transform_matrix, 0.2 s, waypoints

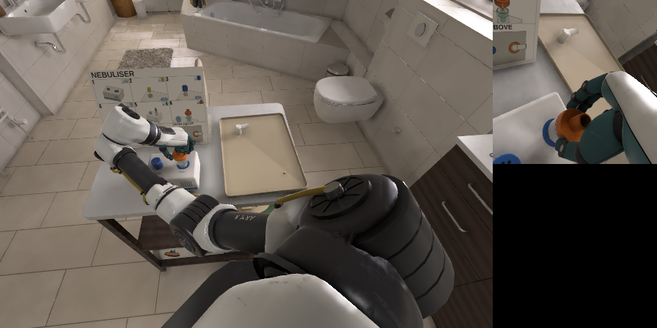R 534 -260 139, 1 0 -100, -16 -99 0, 38, tips 18 19 124, 24 72 125, 6 73 125, -10 43 56, -22 42 51. Base. Head -47 52. Camera 44 -58 700, 42 -45 -79, -73 -68 0
matrix: 0.987 -0.160 0.008 0.534 -0.160 -0.987 -0.003 -0.260 0.009 0.002 -1.000 0.139; gripper: 0.038; thumb: 0.018 0.019 0.124; index: 0.024 0.072 0.125; middle: 0.006 0.073 0.125; ring: -0.010 0.043 0.056; little: -0.022 0.042 0.051
base: 0.000 0.000 0.000
head: -0.820 0.906

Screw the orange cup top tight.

matrix: 0.978 -0.210 0.011 0.534 -0.210 -0.978 -0.007 -0.260 0.012 0.004 -1.000 0.137; gripper: 0.025; thumb: 0.020 0.037 0.120; index: 0.023 0.063 0.124; middle: 0.006 0.063 0.122; ring: -0.010 0.043 0.055; little: -0.021 0.041 0.053
base: 0.000 0.000 0.001
